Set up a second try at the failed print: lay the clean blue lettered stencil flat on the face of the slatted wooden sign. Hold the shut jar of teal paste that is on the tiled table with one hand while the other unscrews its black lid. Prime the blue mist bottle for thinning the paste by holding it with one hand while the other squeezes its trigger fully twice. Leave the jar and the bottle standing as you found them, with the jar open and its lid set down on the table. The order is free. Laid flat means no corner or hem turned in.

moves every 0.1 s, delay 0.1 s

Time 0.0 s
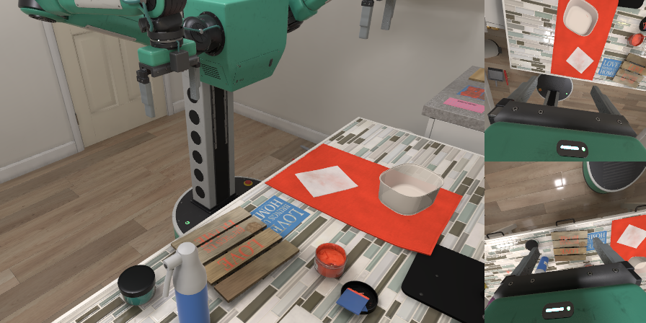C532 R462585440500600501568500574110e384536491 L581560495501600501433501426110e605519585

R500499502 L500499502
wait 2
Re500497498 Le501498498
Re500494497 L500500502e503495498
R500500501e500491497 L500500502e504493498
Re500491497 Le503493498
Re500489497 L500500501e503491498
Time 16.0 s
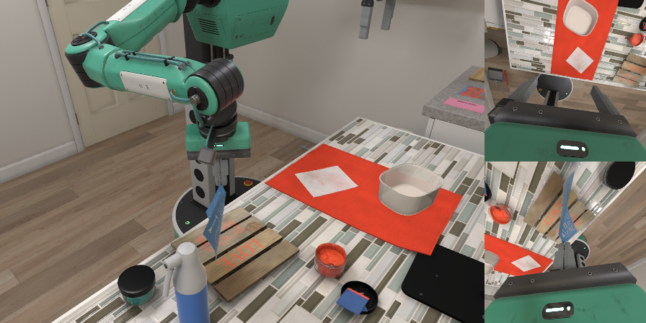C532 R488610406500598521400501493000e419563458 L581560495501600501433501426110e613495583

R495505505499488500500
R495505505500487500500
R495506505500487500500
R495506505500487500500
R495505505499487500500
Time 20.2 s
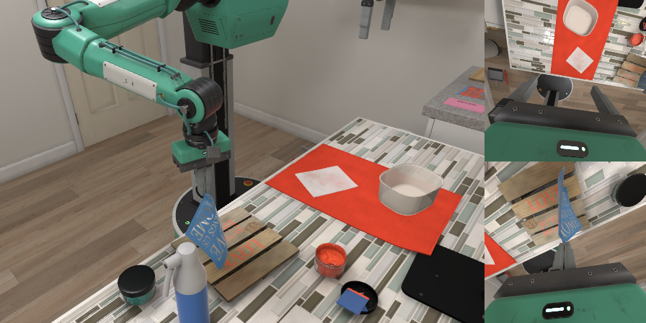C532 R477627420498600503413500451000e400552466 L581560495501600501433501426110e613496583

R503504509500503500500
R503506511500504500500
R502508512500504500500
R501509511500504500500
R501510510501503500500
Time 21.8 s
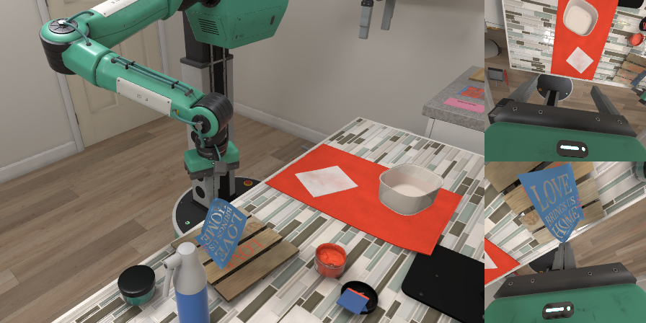C532 R481637429495599509409500458000e403558465 L581560495501600501433501426110e613496583

R510507509
R511509509501500501500
R512510509
R511511509501500501500
R510510508e510510497
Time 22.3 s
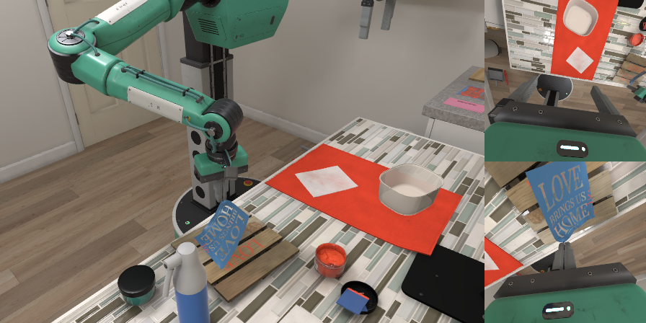C532 R486641433495599511409500459000e407564464 L581560495501600501433501426110e613496583

R510511508501500500500
R509511507
R508512507501500500500
R507511505
R506510505501500501500
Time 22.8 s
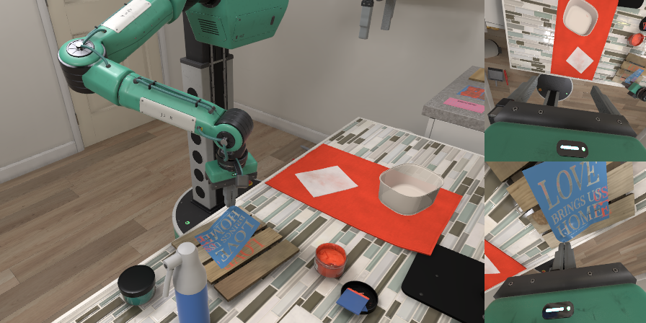C532 R491648436494599513409500459000e411569464 L581560495501600501433501426110e613496583

R505510505
R505510504501500500500
R504510504501500500500
R502509503
R502507503
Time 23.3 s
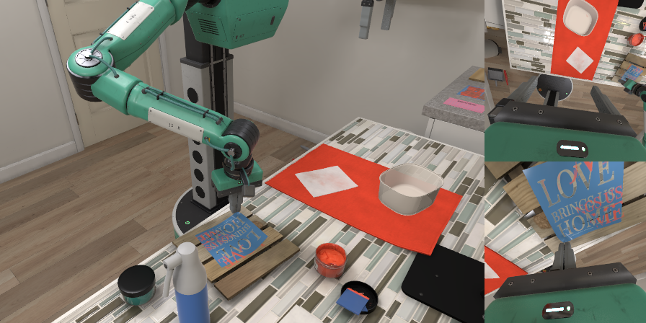C532 R493654438493599515409500459000e414573464 L581560495501600501433501426110e613496583

R502505502501500500500
R501503502
hold
hold
hold
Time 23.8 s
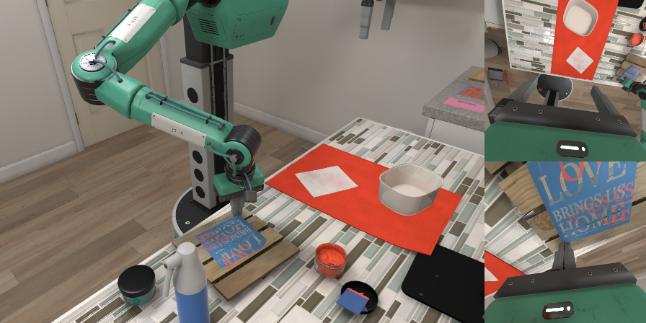C532 R494657438493598516409500459000e416575464 L581560495501600501433501426110e613496582

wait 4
R500499501500500501516
hold
R500499501
hold
hold
hold
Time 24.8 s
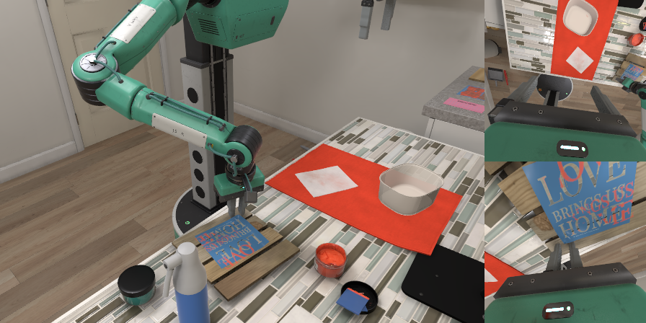C532 R494657438492598516409500459016e416576464 L581560495501600501433501426110e613496582

R499498502
R498497505
R497493508
R497485508
R498479506
R499480504
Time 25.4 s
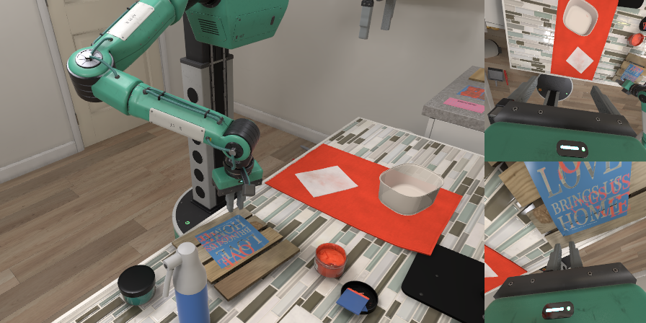C532 R493653440492598516409500459016e414573464 L581560495501600501433501426110e613496583

R499485502
R500492501
R500496501
hold
hold
R501499494497500498495
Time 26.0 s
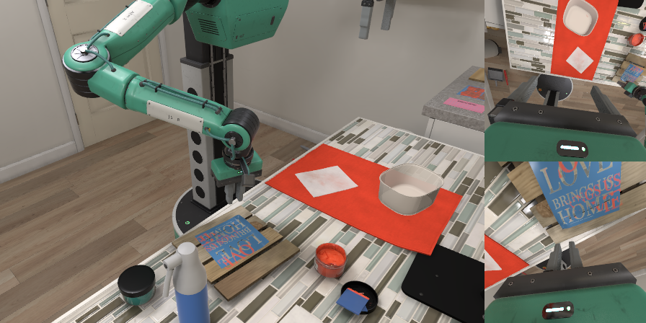C532 R493648441492598516409500459016e412571463 L581560495501600501433501426110e613496582

R502501486493500497484
R502503479490500496500
R502507476489500495500
R502513485491500496500
R502518498
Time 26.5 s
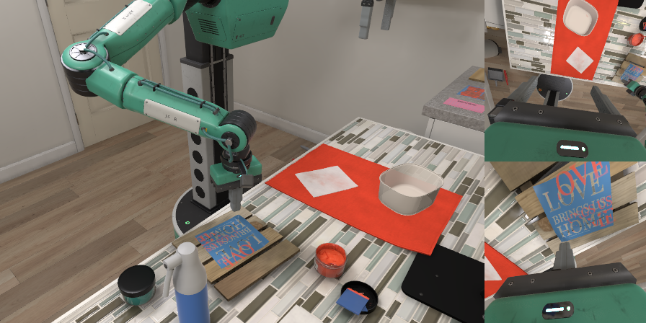C532 R494650432498600504409500459000e411570464 L581560495501600501433501426110e613496582

R502518505498500499500
R502513506
R501508505
R500502504
R499490502
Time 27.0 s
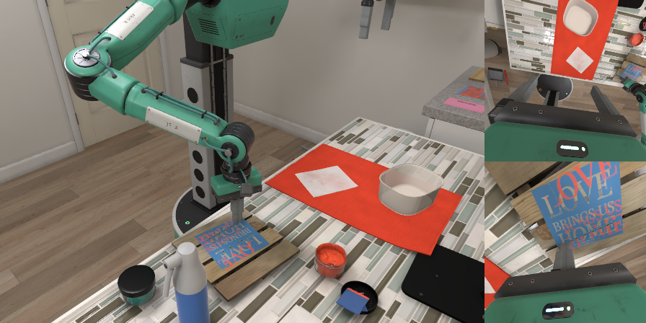C532 R495658433500600500409500459000e412573465 L581560495501600501433501426110e613496583

R501480500
R506477492
R510481482
R516489472
R520495466
